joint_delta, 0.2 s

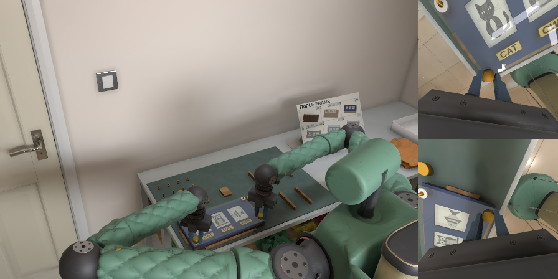R joints 87 32 -92 131 -95 89 -22, 512 7 62, 0 0 -100, -86 -51 0, 25. L joints 115 69 -124 138 88 -77 21, 515 309 61, 0 1 -100, -71 -70 0, 25. Torso joints 496. Base. Camera -443 774 1188, 74 -40 -53, -47 -88 1

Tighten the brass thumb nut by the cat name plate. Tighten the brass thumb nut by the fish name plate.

R494501505500495502784490 L500495498499502507218490 B500500500
